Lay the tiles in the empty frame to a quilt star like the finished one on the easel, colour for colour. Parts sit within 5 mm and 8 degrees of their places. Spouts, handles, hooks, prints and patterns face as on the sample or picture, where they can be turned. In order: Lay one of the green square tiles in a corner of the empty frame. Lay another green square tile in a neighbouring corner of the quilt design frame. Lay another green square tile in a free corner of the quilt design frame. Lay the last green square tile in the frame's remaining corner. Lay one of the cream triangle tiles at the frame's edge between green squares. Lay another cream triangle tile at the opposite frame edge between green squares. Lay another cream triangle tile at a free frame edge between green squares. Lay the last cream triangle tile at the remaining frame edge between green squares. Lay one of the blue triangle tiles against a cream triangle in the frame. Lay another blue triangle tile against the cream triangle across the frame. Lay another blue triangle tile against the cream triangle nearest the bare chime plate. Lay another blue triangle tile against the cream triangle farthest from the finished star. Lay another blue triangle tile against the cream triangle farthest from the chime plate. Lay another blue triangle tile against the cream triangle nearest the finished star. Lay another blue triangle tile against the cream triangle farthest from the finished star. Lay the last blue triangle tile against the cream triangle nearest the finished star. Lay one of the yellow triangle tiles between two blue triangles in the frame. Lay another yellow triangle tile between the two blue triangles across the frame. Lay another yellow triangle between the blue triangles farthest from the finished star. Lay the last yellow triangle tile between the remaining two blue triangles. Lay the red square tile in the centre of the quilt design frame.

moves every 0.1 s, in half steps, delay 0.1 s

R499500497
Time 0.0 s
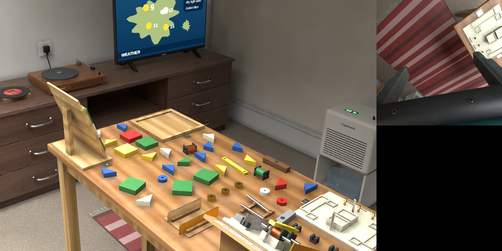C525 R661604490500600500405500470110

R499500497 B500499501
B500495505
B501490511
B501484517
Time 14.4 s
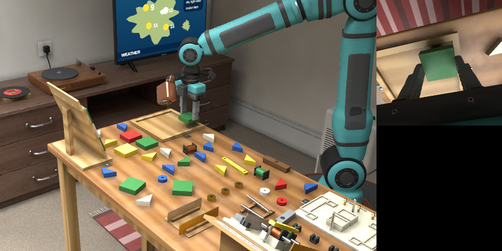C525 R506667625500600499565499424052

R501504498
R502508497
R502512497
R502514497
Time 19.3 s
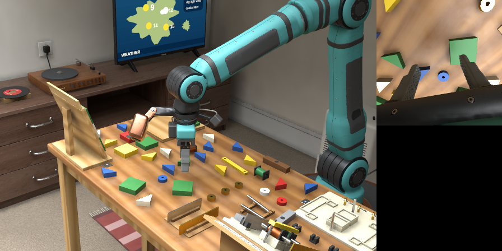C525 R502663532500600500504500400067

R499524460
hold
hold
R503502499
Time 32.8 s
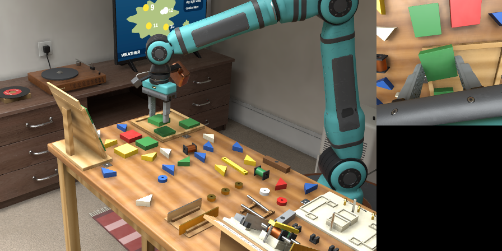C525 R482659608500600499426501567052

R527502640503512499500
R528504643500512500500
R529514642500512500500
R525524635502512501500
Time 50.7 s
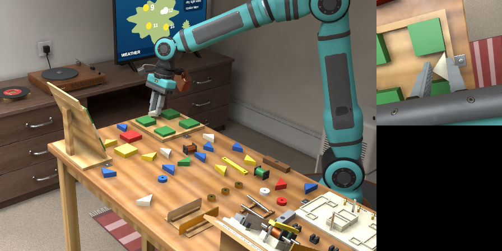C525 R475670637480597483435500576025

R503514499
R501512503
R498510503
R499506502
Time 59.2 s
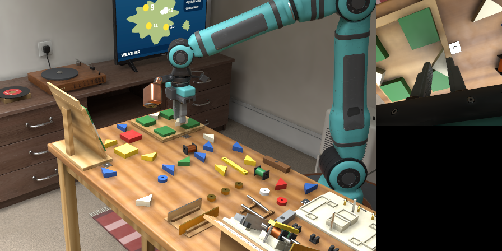C525 R498666612501600500561499421025

hold
hold
R503500499500498500500
hold
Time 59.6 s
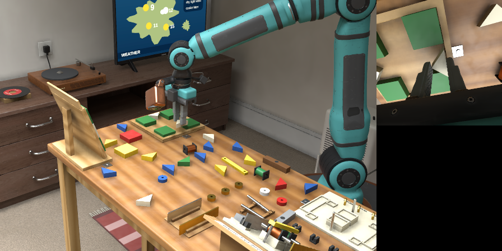C525 R498666613500600500565500424025

hold
hold
R502504501
R502508501
R502514501
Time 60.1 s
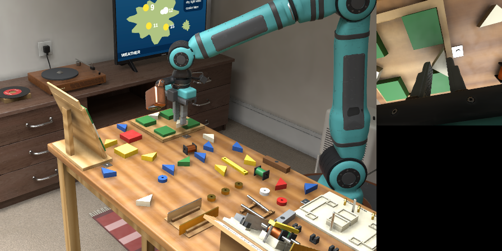C525 R498667613500600500565500424025

R503516499
R503516499
R503516499
R503516499
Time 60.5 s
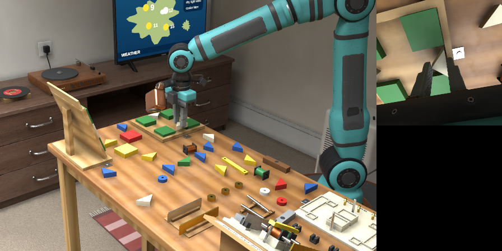C525 R498669613500600500565500424025

R503516499
R503516499
R504514498
R504510498
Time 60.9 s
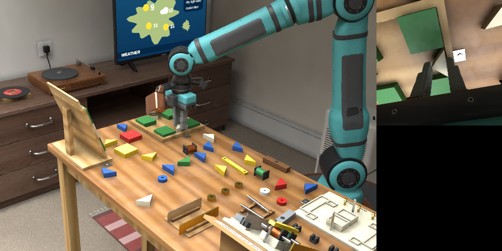C525 R499672613500600500565500424025

R504506498
hold
hold
R501502498500498500515
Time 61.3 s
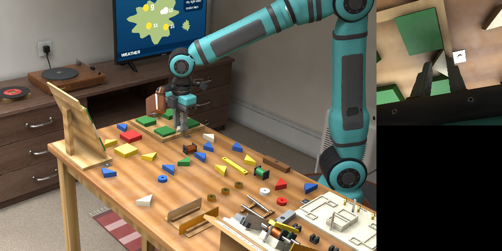C525 R499672613500600500565500424025

hold
hold
R503500499
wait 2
R503478499
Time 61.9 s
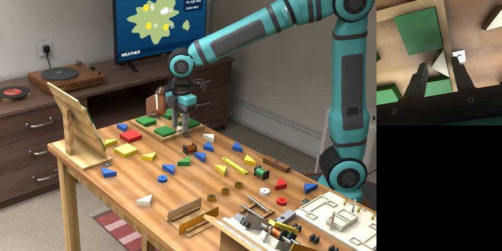C525 R499672613500600500566500425040

R501456494
R497444470500502500500
R491448441
R486464407
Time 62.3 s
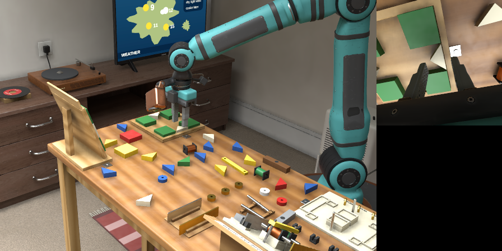C525 R498665609500600500565500424040

R482476384
R479488370
R477494364
R478498363499502502500
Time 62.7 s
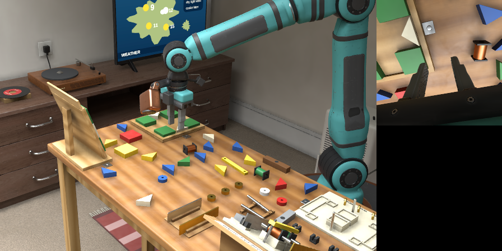C525 R494662590500600501565500424040

R478500363
R477500362
R477502362498502499500
R477500362
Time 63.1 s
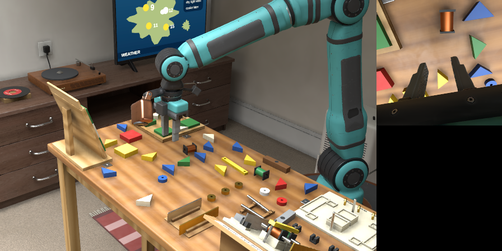C525 R490662568500600501564500423040

R477502362
R479500361499502502500
R479502361
R478500363
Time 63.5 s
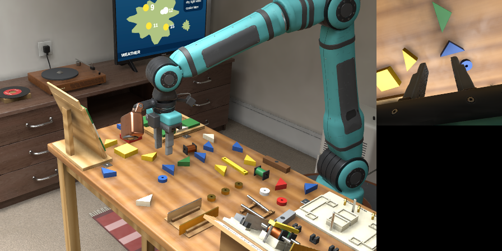C525 R487662546500600501563500423040

R478502363498502499500
R477502362
R477504362
R477510364
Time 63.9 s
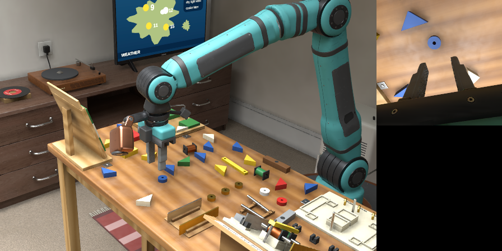C525 R482662524501600500563500422040

R479516370499502502500
R484526396
R490530428
R496524460
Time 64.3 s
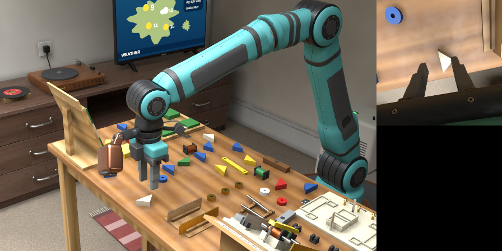C525 R479665506500600501562500422040

R499514483
hold
hold
hold
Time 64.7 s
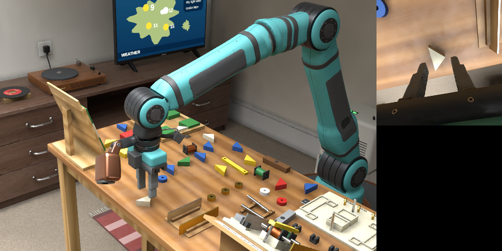C525 R479667504500600500562500422040

hold
hold
hold
R501500503
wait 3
R502514501
R502528501
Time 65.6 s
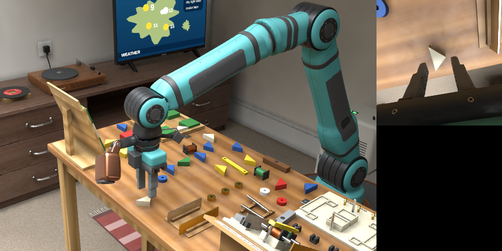C525 R479667504500600500562500422040

R502538501
R502538501
R502528501
hold
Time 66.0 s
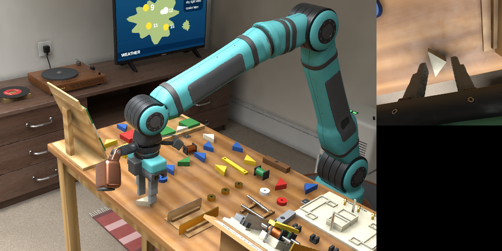C525 R479673504500600500562500422040

R502508501
hold
R502502501500500500475
hold
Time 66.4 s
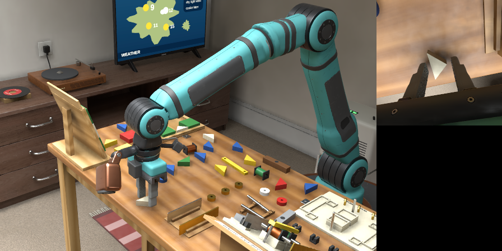C525 R479674504500600500562500422027

hold
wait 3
R502476501
R501452505500502500500
R504430524500512500500
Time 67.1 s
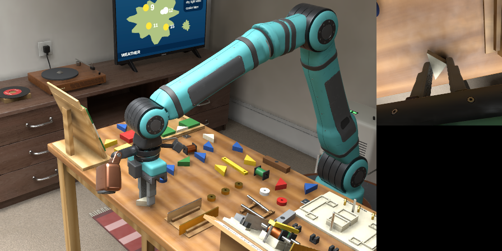C525 R479672504500600500562500422025

R509426550500526500500
R515440584500536500500
R518458612500540500500
R520476632500542500500
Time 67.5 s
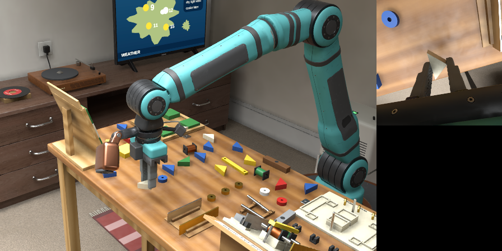C525 R480662513500600500551500414025

R522488640500544500500
R523496643500544500500
R525500644502544501500
R525500644502544501500
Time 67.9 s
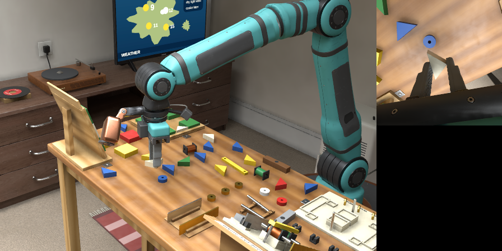C525 R484659534500600499529499404025

R526500642502544501500
R526500642502544501500
R526500642502544501500
R525502644503544499500
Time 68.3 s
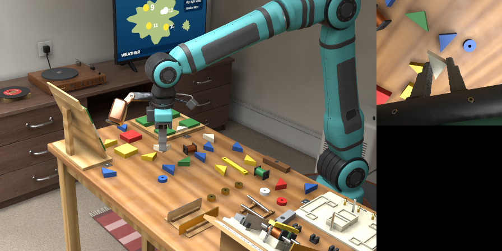C525 R487659557500600499504499400025

R523502643501544498500
R523502643501544498500
R526500642500544500500
R526500642502544501500
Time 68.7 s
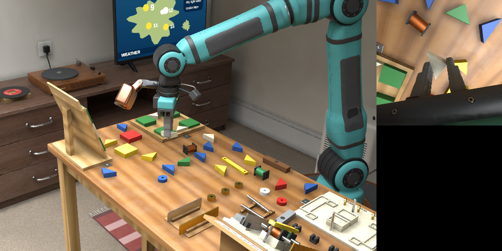C525 R491660580500600499480499402025

R526500642502544501500
R523500643503544499500
R523502643503544499500
R523502643503544499500
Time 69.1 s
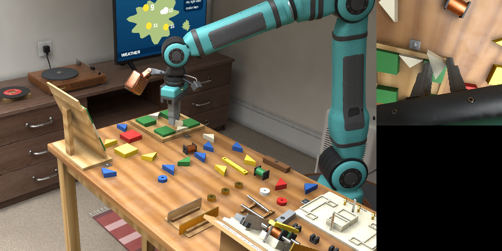C525 R495659603500600499456499410025

R526506642503544499500
R524514641502544501500
R524524634502542501500
R518534605502536501500
